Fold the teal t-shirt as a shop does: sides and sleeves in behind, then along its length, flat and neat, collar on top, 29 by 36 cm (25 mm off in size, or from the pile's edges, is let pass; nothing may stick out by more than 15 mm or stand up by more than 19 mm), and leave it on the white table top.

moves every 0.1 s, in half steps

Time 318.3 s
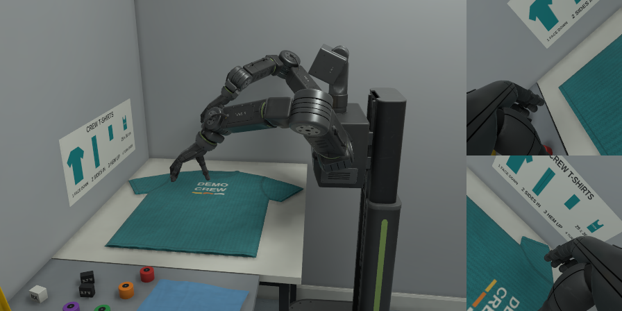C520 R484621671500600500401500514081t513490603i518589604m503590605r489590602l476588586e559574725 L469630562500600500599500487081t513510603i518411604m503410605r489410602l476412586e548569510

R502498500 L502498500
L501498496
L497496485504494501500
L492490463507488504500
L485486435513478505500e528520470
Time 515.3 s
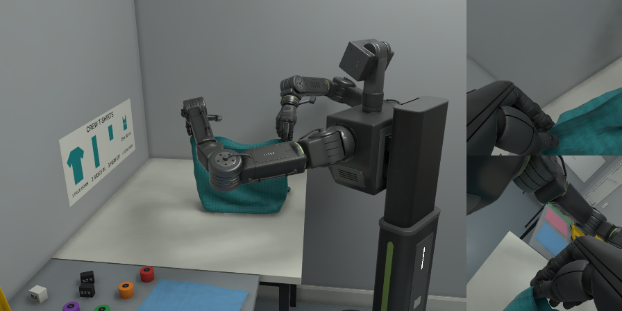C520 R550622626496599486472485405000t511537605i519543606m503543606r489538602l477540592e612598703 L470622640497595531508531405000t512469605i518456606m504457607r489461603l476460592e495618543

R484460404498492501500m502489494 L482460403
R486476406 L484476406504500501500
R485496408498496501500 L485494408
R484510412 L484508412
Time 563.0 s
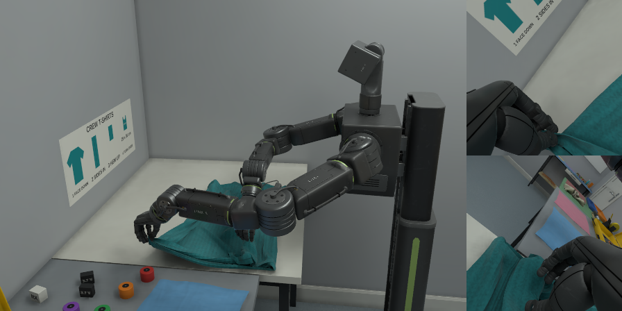C520 R513676554498599490475490404030t512519605i518561606m504560605r490561602l477563591e543632651 L436672548488599509580515441000t512468604i518459605m503460606r489462602l477460592e527628499

hold
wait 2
R506498493
R510500486
R515502473502500500500
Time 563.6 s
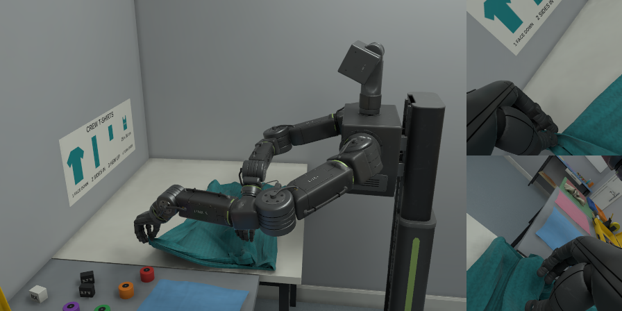C520 R513676553498600490475490404030t512519605i518561606m504560605r490561602l477563591e543632650 L436672548488599509580515441000t512468604i518459605m503460606r489462602l477460592e527628499

R519506465
R523512456504500501500
R525518455504500499500
R523522456
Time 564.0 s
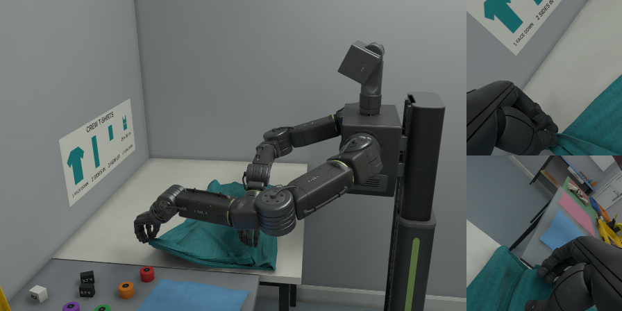C520 R515677548498600492475492404030t512519605i518561606m504560605r490561602l477563591e543633644 L436672548488599509580515441000t512468604i518459605m503460606r489462602l477460592e527628499

R520526462502500499500
R513532470502500500500e510530465
R510536478502500500500e512534468
R506540485502500500500
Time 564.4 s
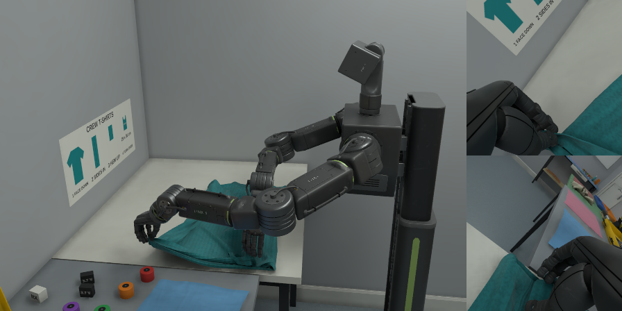C520 R518683541498600494475494403030t512519605i518561606m504560605r490561602l477563591e544636639 L436672548488599509580515441000t512468604i518459605m503460606r489462602l477460592e526628499

R505540489
R503534495502500500500
R505528497e511526488
hold
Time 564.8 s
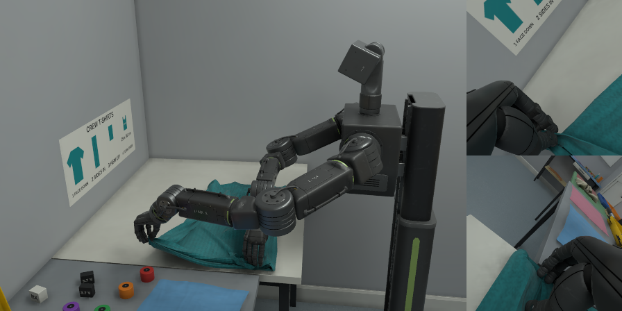C520 R518689540499600495475495403029t512519605i518561606m504560605r490561602l477563591e545640636 L436672548488599509580515441000t512468604i518459605m503460606r489462602l477460592e526628499

hold
R502502500
hold
hold
Rt501505500i500496500m500498500r500497500l500497500
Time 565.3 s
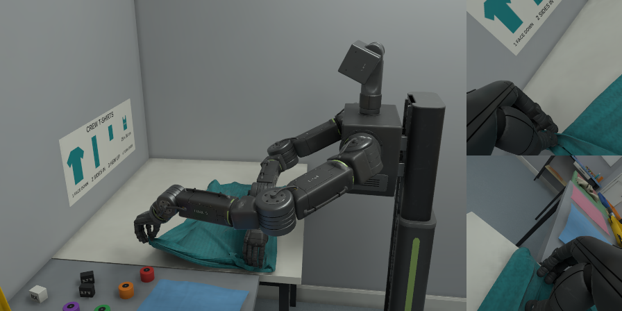C520 R518690540498600495475495403029t512519605i518561606m504560605r490561602l477563591e546642636 L436672548488599509580515441000t512468604i518459605m503460606r489462602l477460592e526628499

Rt501507500i500494500m500495500r500495500l500494500
Ri500494500r500495500
Rt500506500i500494500m500496501r500495500l500495500
Rt500505500i500494500m500496501r500495500l500495500
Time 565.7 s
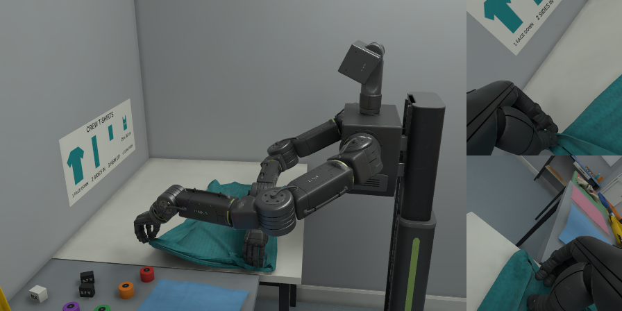C520 R518690540498600495475495403017t513525605i518555606m504555605r490556602l477557591e546642636 L436672548488599509580515441000t512468604i518459605m503460606r489462602l477460592e526628499

Rt500506499i500494499m500495500r500495500l500495500
Rt500506500i500493500m500495500r500495500l500495500
Rt500505500i500494500m500495500r500495500l500495500
Rt500504500i500495500m500495500r500495500l500495500
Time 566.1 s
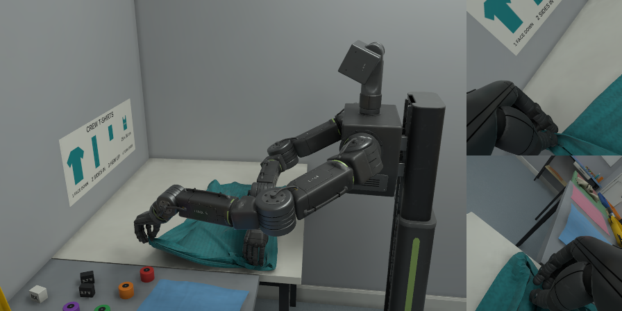C520 R518690540498600495475495403005t513531605i518547606m504550605r490550602l477551592e546642636 L436672548488599509580515441000t512468604i518459605m503460606r489462602l477460592e526628499

Rt500506500i500493499m500495500r500495500l500495500
Rt500506500i500494499m500495500r500494500l500495500
Rt500506500i500494499m500495500r500494500l500495500
Rt500507499m500495500r500494500l501495500
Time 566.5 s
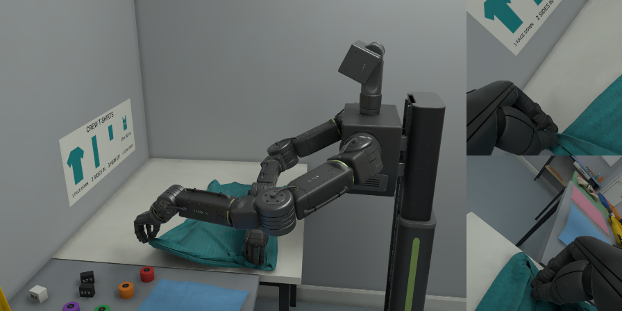C520 R518690540498600495475495403000t512535606i518543606m504544605r490543603l476545592e546642636 L436672548488599509580515441000t512468604i518459605m503460606r489462602l477460592e526628499

Rm500495500r500495499l501495500
Rm500495500
Rt502513496i499494498m500499499
Rt503526490i498488495m500496497
